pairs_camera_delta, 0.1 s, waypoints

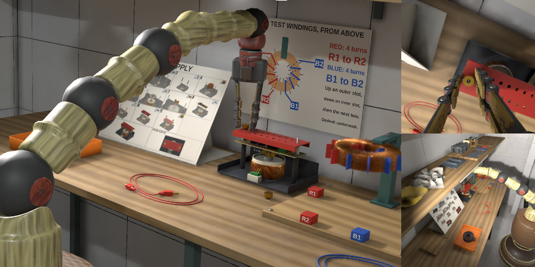R 127 -34 1893, -6 97 25, 96 12 -25, 29. Base. Camera 585, 6 -97 -25

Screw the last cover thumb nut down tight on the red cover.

position x=+2 y=-19 z=-5 rotation rx=-0.1 ry=+0.0 rz=+0.4 | base forward=+0 left=-1 turn_left=+0.0
